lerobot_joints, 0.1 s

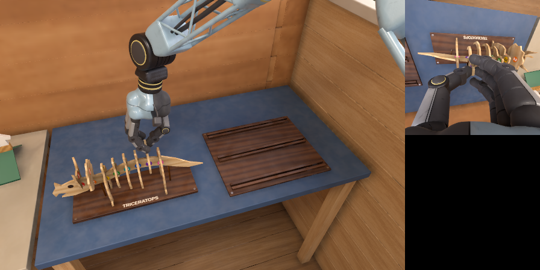R joints -14 51 24 82 -11 46 -61, 735 432 212, -3 20 -98, -12 97 20, 1, tips 0 -12 175, 30 1 176, 0 12 179, -30 4 176. Torso joints 595. Camera 125 372 778, 72 -13 -68, -18 -98 -1
{"j1.pos": -13.8, "j2.pos": 50.6, "j3.pos": 24.3, "j4.pos": 82.1, "j5.pos": -10.8, "j6.pos": 46.1, "j7.pos": -60.6, "grip.pos": 0, "thumb_x.pos": 0.0, "thumb_y.pos": -12.0, "thumb_z.pos": 175.2, "index_x.pos": 30.3, "index_y.pos": 1.1, "index_z.pos": 175.5, "middle_x.pos": 0.0, "middle_y.pos": 11.9, "middle_z.pos": 178.9, "ring_x.pos": -30.3, "ring_y.pos": 4.5, "ring_z.pos": 175.9, "t1.pos": 594.5}

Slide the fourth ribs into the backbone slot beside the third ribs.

{"j1.pos": -14.7, "j2.pos": 50.9, "j3.pos": 23.6, "j4.pos": 81.6, "j5.pos": -11.3, "j6.pos": 46.7, "j7.pos": -60.0, "grip.pos": 0, "thumb_x.pos": 0.0, "thumb_y.pos": -4.9, "thumb_z.pos": 172.2, "index_x.pos": 30.3, "index_y.pos": 1.6, "index_z.pos": 175.4, "middle_x.pos": 0.0, "middle_y.pos": -1.4, "middle_z.pos": 173.5, "ring_x.pos": -30.3, "ring_y.pos": 5.1, "ring_z.pos": 175.6, "t1.pos": 594.5}
